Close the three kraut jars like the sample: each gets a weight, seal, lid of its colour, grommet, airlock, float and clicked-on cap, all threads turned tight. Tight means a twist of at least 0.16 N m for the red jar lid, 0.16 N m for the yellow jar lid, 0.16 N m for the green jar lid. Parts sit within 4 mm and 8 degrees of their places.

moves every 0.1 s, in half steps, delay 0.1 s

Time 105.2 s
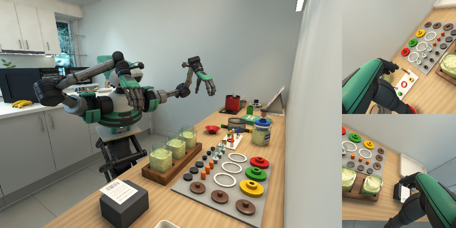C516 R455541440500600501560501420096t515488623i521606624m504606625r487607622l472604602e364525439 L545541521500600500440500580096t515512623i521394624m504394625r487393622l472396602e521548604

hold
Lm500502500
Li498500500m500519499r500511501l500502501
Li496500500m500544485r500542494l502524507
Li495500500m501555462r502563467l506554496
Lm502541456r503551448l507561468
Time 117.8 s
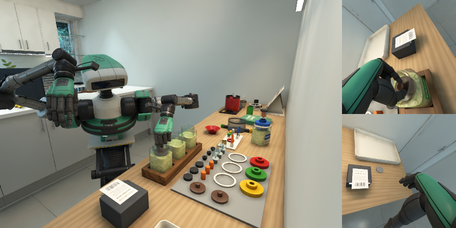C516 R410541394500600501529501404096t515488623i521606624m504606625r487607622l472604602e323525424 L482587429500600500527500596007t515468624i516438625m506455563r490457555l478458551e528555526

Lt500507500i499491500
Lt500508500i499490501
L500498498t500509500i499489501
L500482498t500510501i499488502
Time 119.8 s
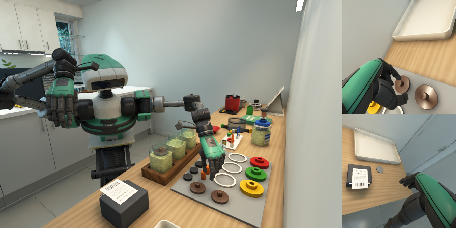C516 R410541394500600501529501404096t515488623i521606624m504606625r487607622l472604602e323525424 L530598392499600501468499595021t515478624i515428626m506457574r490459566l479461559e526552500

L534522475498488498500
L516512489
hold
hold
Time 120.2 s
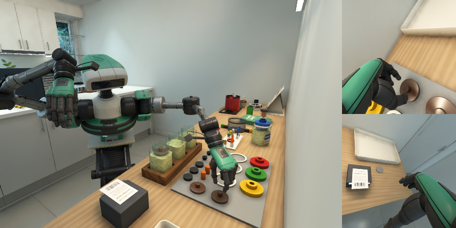C516 R410541394500600501529501404096t515488623i521606624m504606625r487607622l472604602e323525424 L538604385500600500459500591021t515478624i515428626m506457574r490459566l479461559e524554493

hold
hold
hold
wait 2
L498514502
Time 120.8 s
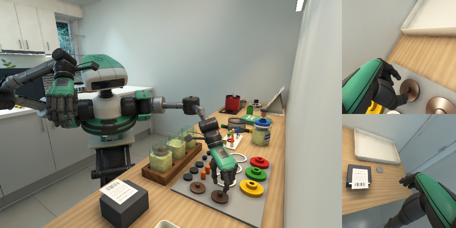C516 R410541394500600501529501404096t515488623i521606624m504606625r487607622l472604602e323525424 L538604385500600500459500591021t515478624i515428626m506457574r490459566l479461559e524554494

L499528504500498500500
L501534504
L502528502500500500500e500500498
L500516500
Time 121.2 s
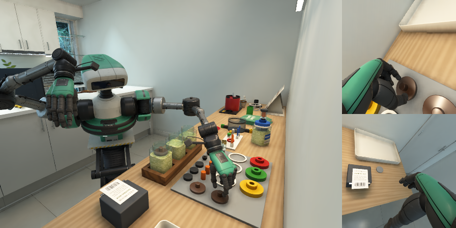C516 R410541394500600501529501404096t515488623i521606624m504606625r487607622l472604602e323525424 L538611386500600500459500591021t515478624i515428626m506457574r490459566l479461559e524555494

L500504500
hold
Lt500498500i500503500
Lt500492500i500509500
Lt500489500i501512500
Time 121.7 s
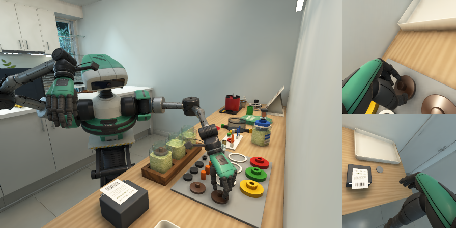C516 R410541394500600501529501404096t515488623i521606624m504606625r487607622l472604602e323525424 L538612386500600500459500591021t515478624i515428626m506457574r490459566l479461559e524555494

Lt500489500i501512500
Lt500496500i500504500
Lt500501500i500503499
Lt501495498i501508497m500500499r500500499
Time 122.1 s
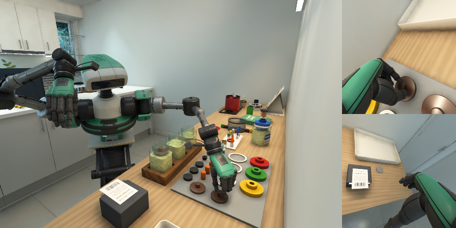C516 R409541394500600501529501404096t515488623i521606624m504606625r487607622l472604602e323525424 L538611386500600500459500591008t515470625i516439626m506457574r490459566l479461559e524555494

Lt501489496i502513495m500500497r500500497l501499498
L498496500t501485495i502514495
L498486500m500500497r500500497l501499497
L500474500m500500497r500500497
L500464502m500500497l500500498
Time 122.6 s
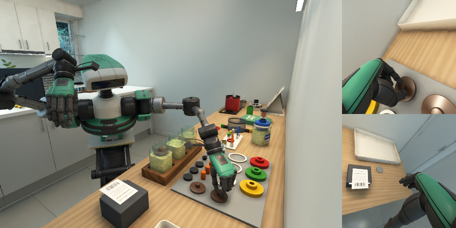C516 R410541394500600501529501404096t515488623i521606624m504606625r487607622l472604602e323525424 L538611386500600500459500591006t515469624i516440625m506456572r490459563l479460557e524555494

L500458502m500500497r500500497l500500498
L498462500
L498474500m500500497r500499497l500499498
L500488500
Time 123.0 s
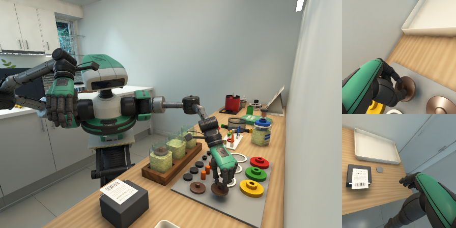C516 R410541394500600501529501404096t515488623i521606624m504606625r487607622l472604602e323525424 L538602386500600500459500591006t515469624i516440625m507456568r490459559l479460554e524553494

Lm500500497r500499498l500499498
L500498500
Lm500500497r499499498l500499498
hold
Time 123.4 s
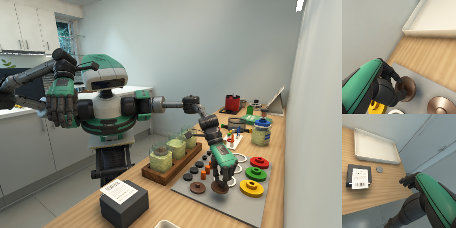C516 R410541394500600501529501404096t515488623i521606624m504606625r487607622l472604602e323525424 L538602386500600500459500591006t515469624i516440625m507456564r490458557l478459552e524553494

R498492502 L498490502
R498480502e504492499 L498478502e498498500
R499468504e504482501 L500466502e494490501
R499460506498500500500e501470506 L500456502e492478500
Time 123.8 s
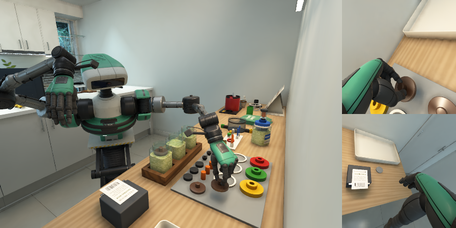C516 R410537394500600501529501404096t515488623i521606624m504606625r487607622l472604602e324523425 L538597386500600500459500591006t515469624i516440625m507456563r490458556l478458551e524552494

R497456505e503468505 L498452502e490478500
R498450502e506464507 L498448500e489474498
R500458500500500498500e502464508 L500458500500500498500e490472500
R500462500e500464508 L500462500e490470500
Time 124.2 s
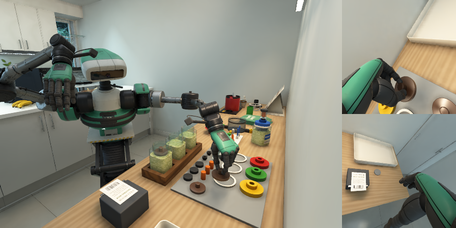C516 R409527395500600500529500404096t515488623i521606624m504606625r487607622l472604602e325515426 L538587386500600499459501591006t515469624i516440625m507456563r490458556l478458551e522546494

R500458500e500460510 L500458500e490468500
R500464500e502464510 L498464502e489470498
R500466500e502466508 L498464500e489470498
R500466500e500464508 L500466500e489468498
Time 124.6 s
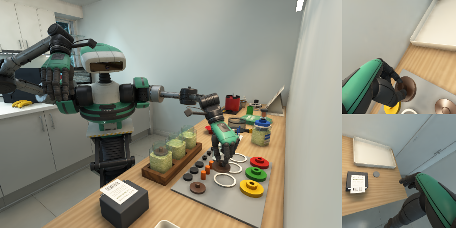C516 R409519395500600500529500404096t515488623i521606624m504606625r487607622l472604602e325507428 L538579386501600499459501591006t515469624i516440625m507456563r490458556l478458551e520539494

R500462500e502462508 L500462500e489466498
R498460500e502462508 L500460500e489466498
R498464500e502464508 L500462500e489470498
R500468500e502466508 L500466500e489472498
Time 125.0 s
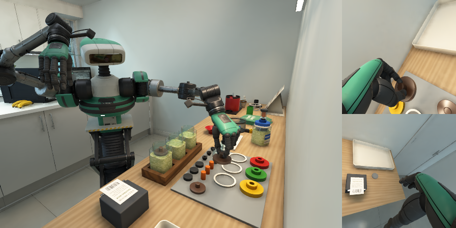C516 R409511395500600500529500404096t515488623i521606624m504606625r487607622l472604602e325499430 L538571386500600499459501591006t515469624i516440625m507456563r490458556l478458551e517532493

R500466500e501466506 L500466500e489470498
R500464500e502462508 L500464500e489468498
R500464500e502462508 L498464500e489468498
R500466500e503466505 L500466502e489470498
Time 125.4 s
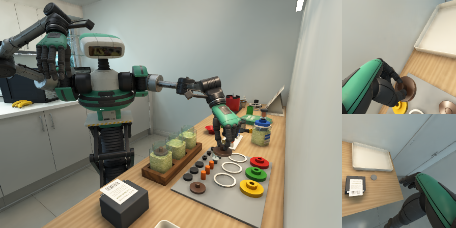C516 R409503395500600500529500404096t515488623i521606624m504606625r487607622l472604602e326492432 L538563386500600499459501591006t515469624i516440625m507456563r490458556l478458551e515525492

R500462500e503464505 L498464500e489468496
R500462500e501460506 L500462500e487466497
R500458500e503458505 L500458500e487464495
R500456500e503456505 L500456500e487462495
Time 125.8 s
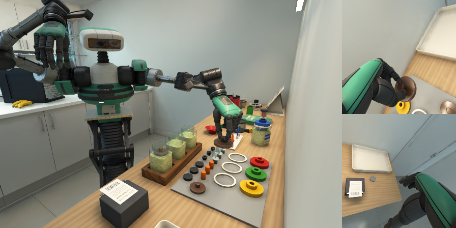C516 R409495395500600500529500404096t515488623i521606624m504606625r487607622l472604602e326483433 L538555386500600499459501591006t515469624i516440625m507456563r490458556l478458551e512518492

R500458500500500502500e503456505 L500456500e486462493
R500460498e503458505 L498460500e486464493
R500466498502500500500e499462504 L500466500500500500500e487466495
R500474498e496470503 L498474500e489476494
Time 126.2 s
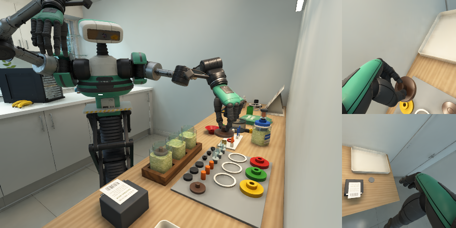C516 R410486395500600501529501404096t515488623i521606624m504606625r487607622l472604602e326474434 L538547386500600499459501591006t515469624i516440625m507456563r490458556l478458551e509511491

R500484498 L500484500502500500500e489490494
Le493502493
hold
hold
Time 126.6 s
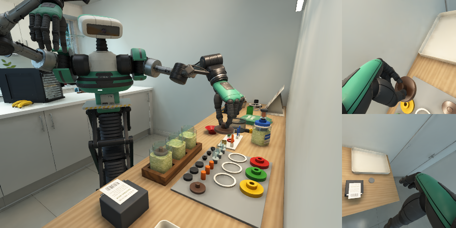C516 R410485394500600501529501404096t515488623i521606624m504606625r487607622l472604602e326472434 L538545386500600500459500591006t515469624i516440625m507456563r490458556l478458551e508510489

hold
hold
L491502516500502500500
L482508532500506500500
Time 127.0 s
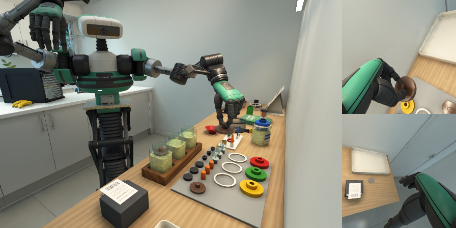C516 R410485394500600501529501404096t515488623i521606624m504606625r487607622l472604602e326472434 L537545387500600500459500591006t515469624i516440625m507456563r490458556l478458551e509510491

L472518553500510500500
L462524571500512502500
L456530583500514502500
L453530587500516502500
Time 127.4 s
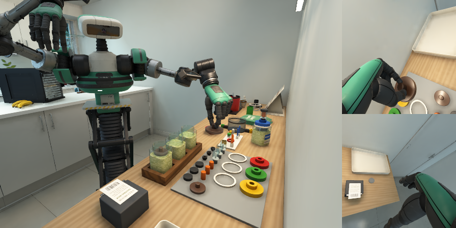C516 R410485394500600501529501404096t515488623i521606624m504606625r487607622l472604602e326472434 L530551401501600500467500594006t515469624i516440625m507456563r490458556l478458551e517515508

L449530590500516502500
L451530590500516502500
L451532588500516502500
L451532588500516502500
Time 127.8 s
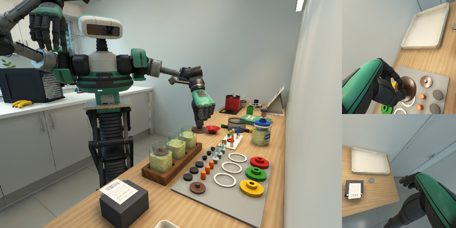C516 R410485394500600501529501404096t515488623i521606624m504606625r487607622l472604602e326472434 L519558420500600499478501598006t515469624i516440625m507456563r490458556l478458551e522513529

L451532588500516502500
L453532587500516502500
L453532589502516502500
L453532587502516502500
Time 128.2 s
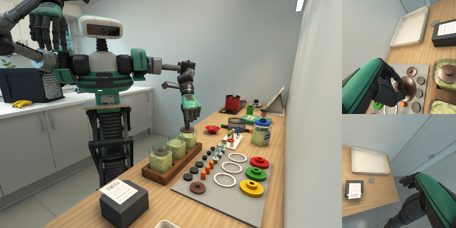C516 R410485394500600501529501404096t515488623i521606624m504606625r487607622l472604602e326472434 L509565439500600500490500599006t515469624i516440625m507456563r490458556l478458551e522501546

L453530581500514500500
L460526572500512500500
L471520555500510502500
L483512534500508502500e492480520
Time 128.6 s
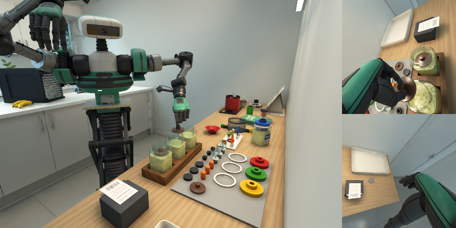C516 R409485394500600501529501404096t515488623i521606624m504606625r487607622l472604602e326472434 L500570454500600499499501600006t515469624i516440625m507456563r490458556l478458551e519488555

L493506516
L499500504
hold
hold
L497514496
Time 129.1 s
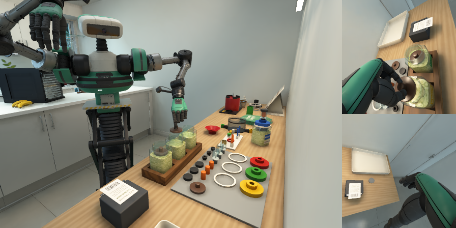C516 R410485394500600501529501404096t515488623i521606624m504606625r487607622l472604602e326472434 L500571456499600499501501600006t515469624i516440625m507456563r490458556l478458551e519488556

L497530495
L499538496
L500538498
L500538500
